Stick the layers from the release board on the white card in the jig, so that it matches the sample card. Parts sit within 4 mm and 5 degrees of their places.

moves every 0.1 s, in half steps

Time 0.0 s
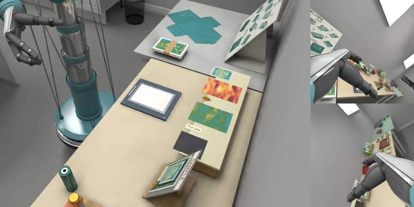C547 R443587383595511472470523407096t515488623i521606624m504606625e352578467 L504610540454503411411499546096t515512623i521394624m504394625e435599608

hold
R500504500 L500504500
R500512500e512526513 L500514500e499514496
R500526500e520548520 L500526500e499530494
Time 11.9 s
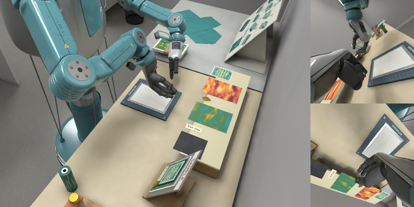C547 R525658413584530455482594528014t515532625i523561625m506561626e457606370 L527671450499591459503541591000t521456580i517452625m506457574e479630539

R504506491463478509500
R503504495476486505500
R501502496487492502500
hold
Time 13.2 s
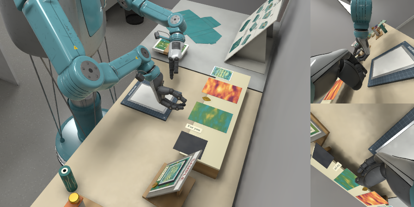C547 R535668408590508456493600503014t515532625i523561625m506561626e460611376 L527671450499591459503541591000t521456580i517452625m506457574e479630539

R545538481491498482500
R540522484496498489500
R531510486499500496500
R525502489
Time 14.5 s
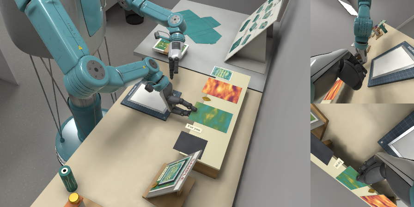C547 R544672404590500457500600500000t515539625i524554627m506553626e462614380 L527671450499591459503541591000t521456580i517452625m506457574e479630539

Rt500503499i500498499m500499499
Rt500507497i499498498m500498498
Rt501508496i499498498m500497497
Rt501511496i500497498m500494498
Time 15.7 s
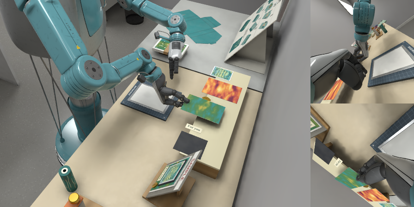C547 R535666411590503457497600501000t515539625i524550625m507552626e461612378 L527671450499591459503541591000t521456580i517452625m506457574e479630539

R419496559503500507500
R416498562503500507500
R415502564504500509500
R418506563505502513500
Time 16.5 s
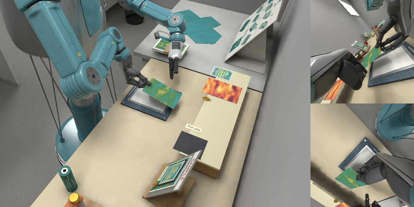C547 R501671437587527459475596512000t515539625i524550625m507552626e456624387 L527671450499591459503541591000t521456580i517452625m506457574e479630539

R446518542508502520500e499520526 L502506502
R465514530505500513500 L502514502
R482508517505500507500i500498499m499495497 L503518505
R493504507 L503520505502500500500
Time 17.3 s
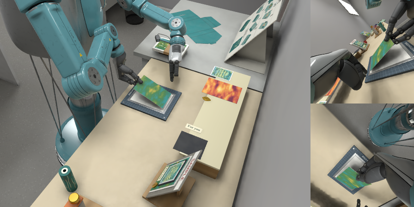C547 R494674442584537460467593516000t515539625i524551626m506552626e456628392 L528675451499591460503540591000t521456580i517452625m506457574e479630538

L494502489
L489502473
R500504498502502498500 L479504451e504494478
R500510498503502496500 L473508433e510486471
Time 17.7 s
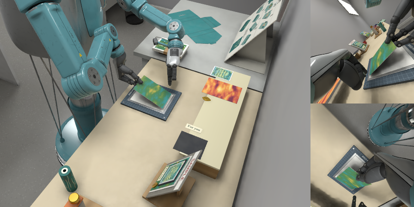C547 R494674442584536459468593517000t515539625i524551626m506552626e455628391 L525676444499592460503540592000t521456580i517452625m506457574e479630535

R500514498503502495500 L467514424500498500500e510482461
R500514500503502496500 L466518426e508480453
L477526450e504484462
R500504500 L490532480e503490474
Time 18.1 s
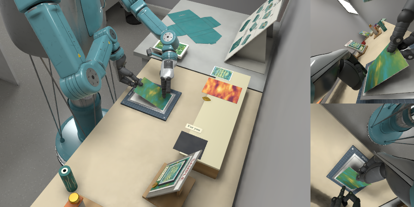C547 R494676442584535459470594519000t515539625i524551626m506552626e454628391 L519681431499592460502540592000t521456580i517452625m506457574e481626526

L497530495e501494484
Rt502509497i500501500m500496498 L500520500e500494488
Rt501503499i500499500m500499499 L500510500e501496494
Rt500499500i500501500m500501500 L500508502500500500500
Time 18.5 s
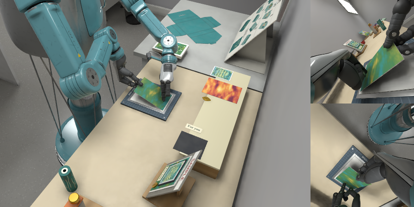C547 R494676442584535459470594519000t516539625i524551626m506553626e454628391 L519684431499591459502541591000t521456580i517452625m506457574e482625524

Rt500498500i500501500m500501500 Li500501500
Rt500498500i500502500m500502500
Rt500498500i500504501m500503500 L498508502
Rt500495500i501509502m500506500
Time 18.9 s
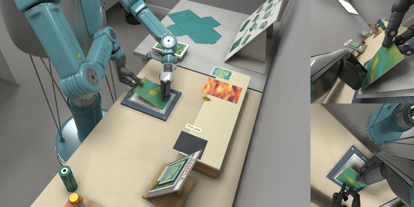C547 R494676442584535459470594519002t515536625i523552626m506555626e454628391 L519684431499591459502541591000t521456580i517452625m506457574e482625524

R500500500t500493499i501514500m500507500
Rt500496499i501514498
Rt500499499i500511497
Ri500504498
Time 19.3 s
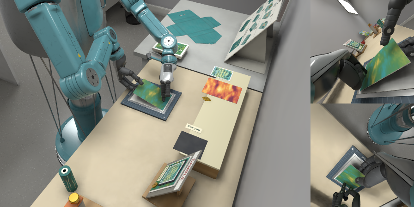C547 R494676442584535459470594519018t515532624i524566625m506562626e454628391 L519684431499591459502541591000t521456580i517452624m506457574e482625524

Ri500497500m500500499
R500500500502500502500i500495501m500499499
R500502500505500513500
R502506498511500527500 L500508502
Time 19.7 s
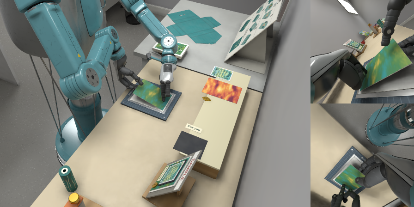C547 R494677442582542460464591521016t515532624i524562626m506562625e454628391 L519684431499591459502541591000t521456580i517452624m506457574e482625524

R504508499514500533500 L500510502e504496499
R504508499516500534500m500498499 Le506496499
R504508499516500534500 L500510502
R505508497515498536500
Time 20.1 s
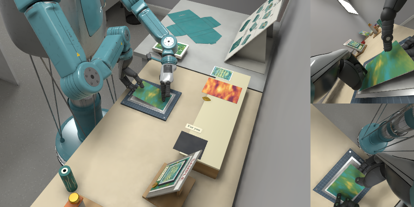C547 R494680442568565466443576530015t515532624i524562626m506562625e456625388 L519684431499591459502541591000t521456580i517453624m506457574e482624523

R505508497515498536500 L502510502i500499500e504496499
R504508499514500531500 Le506494499
R500506502508500520500m500498500
R495502503
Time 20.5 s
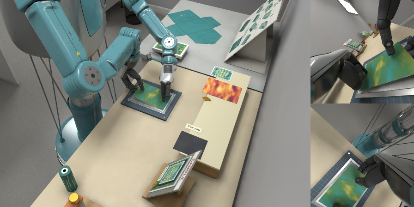C547 R493682442555579472430562535015t515532624i524562626m506561625e458622386 L520685430499591459502541591000t521456580i518454624m506457574e483623523

R493500503 Li500499500
R493500503
R493500503 Li500498500e504496501
R493500503
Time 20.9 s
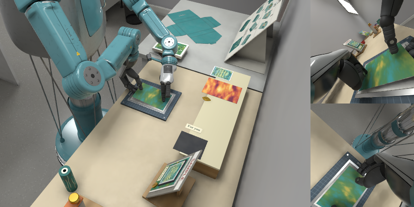C547 R492682443555579472430562535015t515532624i524562626m506561625e458623387 L520685431499591459502541591000t521456580i518454624m506457574e484623523

R493500503 L499508504
R493500503m500501500 Li499498501
R491498504 Le504498501
R491496506 Li499496501
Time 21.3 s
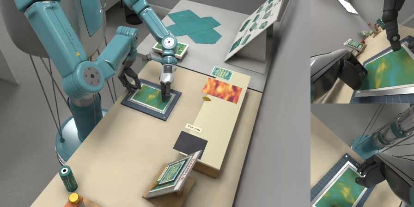C547 R490681444555579472430562535015t515532624i524562626m506561625e458623387 L520685431499591459502541591000t521456580i517453624m506457574e484622524

Li499496501
R498500502 L500506500i499496501
Li499495501
hold
hold
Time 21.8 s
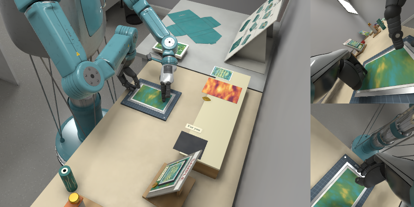C547 R490681444555579472430562535015t515532624i524562626m506561625e457623387 L520685431499591459502541591000t521456580i517454624m506457574e485622523

R503496496498500498500 L500506502i499494501
R503490495498500491500 L500508502
R506484491493500484500
R509478487488500477500 Li498493502
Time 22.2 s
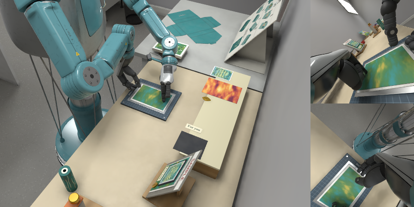C547 R491678443561573469435569532015t515532624i524562626m506561625e457623386 L520685431499591459502541591000t521456580i517453624m506457574e485622523

R511474484487500473500
R509474486489500475500
R506480489491500482500 Li499494501
R506488493494502489500
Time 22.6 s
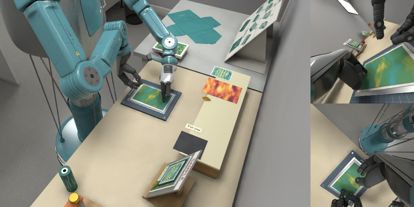C547 R493673440572560464447580527015t515532624i524562626m506561625e457623386 L520685431499591459502541591000t521456580i517452625m506457574e485622524

R503494495495500493500
R500498498498500498500
Li499494501
Li498493501
hold
Li498492501
R502500498 L500506500
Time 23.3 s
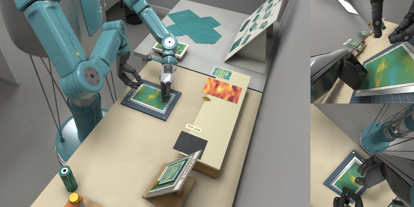C547 R493672440573558463448582526015t515532624i524562626m506561625e457623386 L520685431499591459502541591000t521456580i517452625m506457574e484622523

R506500489498500498500 L500494500i498492502e514494513
R511500476497500495500 L503480507e526488532
R517498455496500491500 L512468531i499495501e535486558
R523496435494498489500 L521462557i500503499e535486577
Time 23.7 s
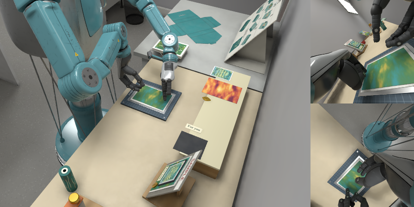C547 R495672435575555462451584525015t515532624i524562626m506561625e456621382 L521682433499591459502541591000t521456580i516447626m506457574e489620530

R531494419493498486500 L529466577i501504499e530486584
R535494409491500484500 L533472580i500503499e521488578
R536494405491500482500 L526480562
R536494405491500482500 L516488540
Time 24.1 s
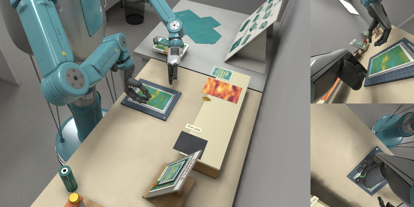C547 R502671416581544460461590520015t515532624i524562626m506561625e450612370 L527676449499591459502541591000t521456580i517452624m506457574e494617546

R536494403491498482500 L509494518
R536496403491498482500
R534496405491498482500 L500500500
R531498406491500484500
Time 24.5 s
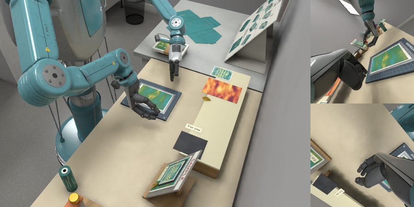C547 R510669396586530458473595514015t515532624i524562626m506561625e442603362 L528675451499591459502541591000t521456580i517452624m506457574e494617548

R526500411493500484500
R522500421493500486500
R516500442494500491500
R509500465497500493500
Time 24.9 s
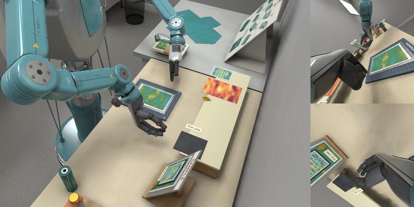C547 R515668380588519457483598508015t515532624i524562626m506561625e437597358 L528675451499591459502541591000t521456580i517452624m506457574e494617548

R503502484
hold
R500500500
hold
hold
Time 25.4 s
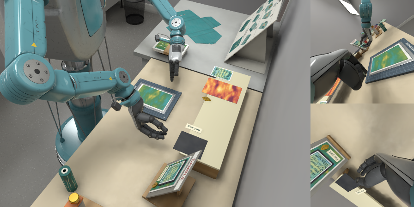C547 R516669377588518457484598508015t515532624i524562626m506561625e437597358 L528675451499591459502541591000t521456580i517452624m506457574e494617548

R506504499497500495500
R513506497496498491500
R522512490493500486500
R534516484489500482500
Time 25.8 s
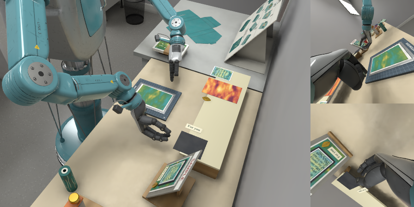C547 R520670376590509457492600504015t515532624i524562626m506561625e438599359 L528675451499591459502541591000t521456580i517452624m506457574e494617548

R538516483491500482500
R538512483493498486500
R531506486
R525500489498500498500
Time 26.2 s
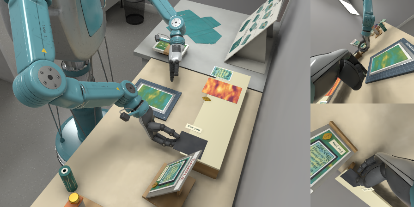C547 R527672373590500457500600499015t515532624i524562626m506561625e440604362 L528675451499591459502541591000t521456580i517452624m506457574e494617548

R516498493
hold
hold
Rt500502500i500496500m500497500
Rt500505500i500494500m500495500
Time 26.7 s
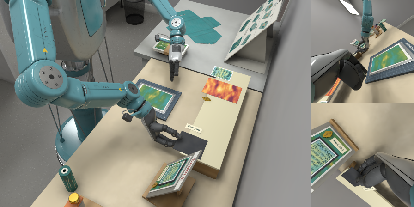C547 R528671372590500457500600499014t515532624i524561626m506561625e441604362 L528675451499591459502541591000t521456580i517452624m506457574e494617548

Ri500494500m500495500
Rt500504500i500494500m500495500
Rt500504500i500494500m500495500
Rt500504500m500495500
